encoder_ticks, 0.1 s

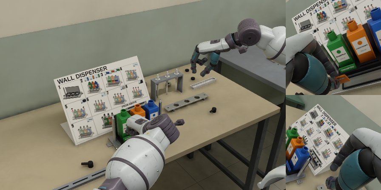R joints 121 42 -68 101 79 -58 14, 821 -33 1083, 19 20 -96, 66 69 28, 5, tips 21 40 153, 24 76 155, 9 54 93. L joints 93 65 -62 126 24 -78 79, 749 304 891, 35 4 -94, -89 -29 -34, 0, tips 21 -49 153, 25 -67 155, 9 -55 79. Torso joints 317. Base. Camera -122 672 1671, 77 -36 -52, -43 -90 -2
3420,2526,1280,3196,2951,1388,2204,5,21,40,153,24,76,155,9,54,93,3103,2792,1339,3486,2326,1160,2949,0,21,-49,153,25,-67,155,9,-55,79,317,0,0,2048

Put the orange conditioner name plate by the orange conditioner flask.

3420,2527,1280,3197,2952,1388,2204,5,21,40,153,23,76,155,8,54,92,3123,2707,1314,3448,2269,1126,2963,0,23,-61,149,27,-54,150,9,-55,79,317,0,0,2048
